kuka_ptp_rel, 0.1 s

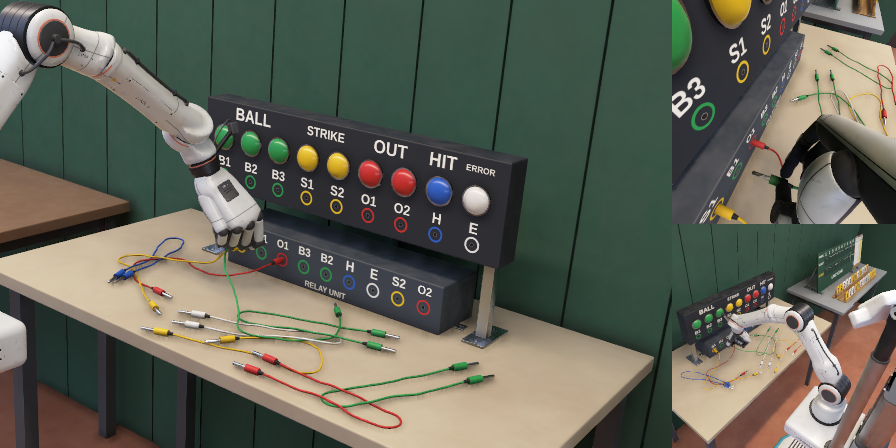R joints -1 34 91 -41 47 108, 766 -36 94, 37 32 -87, 1 -94 -34, 0, tips 23 51 156, 26 79 157, 9 64 89, -15 61 79, -31 60 72. Torso joints 523. Base. Camera -638 -1308 755, 77 56 -30, 60 -80 7

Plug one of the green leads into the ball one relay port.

PTP_REL {A1 -2.43, A2 1.17, A3 0.17, A4 -8.93, A5 3.13, A6 6.42}
